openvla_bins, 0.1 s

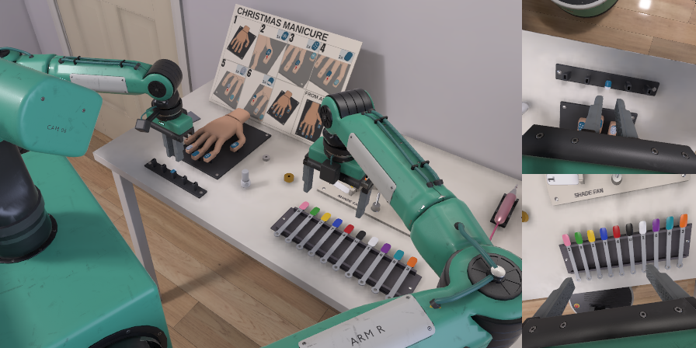R 146 48 923, -1 74 67, 81 40 -44, 110. L -215 -51 1140, 0 75 66, -80 -40 45, 19. Base. Camera 793, 0 -75 -67

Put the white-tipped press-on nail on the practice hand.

128 128 128 128 128 128 255 127 133 128 128 128 128 45 128 128 128
